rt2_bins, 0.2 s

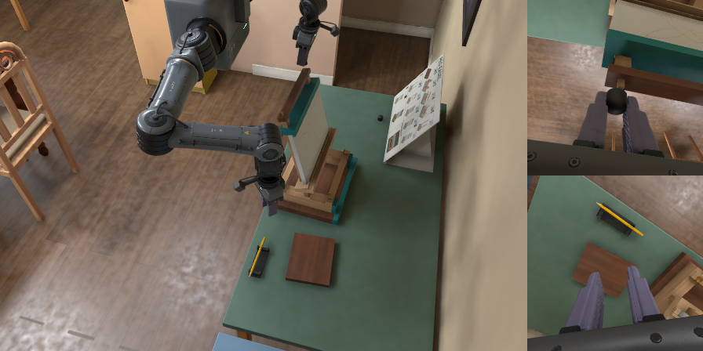R 329 -501 318, -1 0 -100, -67 74 0, 30. L 308 21 494, -13 0 -99, -4 -100 0, 22. Base. Camera 574 -1334 1464, -20 63 -75, 96 27 -2

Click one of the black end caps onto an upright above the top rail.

0 128 128 128 128 128 128 173 128 126 127 129 127 125 255 128 128 128
